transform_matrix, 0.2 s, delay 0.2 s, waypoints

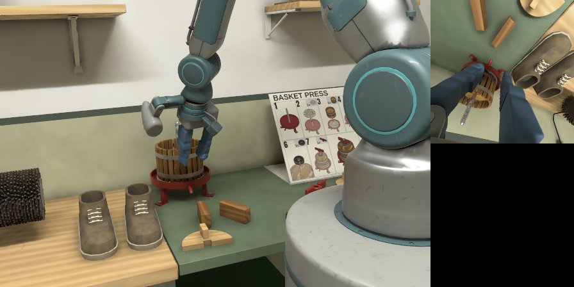R 546 202 168, 38 10 -92, -28 96 -1, 36. Base. Camera -412 389 470, 93 -26 -26, -28 -96 -4
matrix: -0.881 -0.280 0.382 0.546 -0.263 0.960 0.099 0.202 -0.394 -0.013 -0.919 0.168; gripper: 0.036
base: 0.000 0.000 0.000

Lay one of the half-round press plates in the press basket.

matrix: -0.995 -0.033 0.092 0.449 -0.031 0.999 0.023 0.208 -0.093 0.020 -0.995 0.122
base: 0.001 0.000 0.000
